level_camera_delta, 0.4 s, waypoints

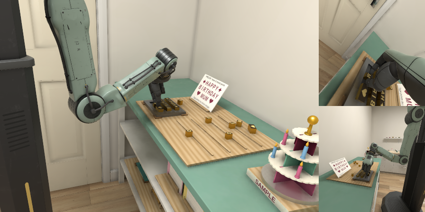R 13 403 1045, 15 99 9, -33 -4 94, 8, tips 20 37 148, 21 76 150, 8 52 89, -13 48 79. Base. Camera 452, 2 38 93, 100 -6 0

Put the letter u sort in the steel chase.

R518469511501495499501t500498500i499502500m500500501r500500499 B500500500
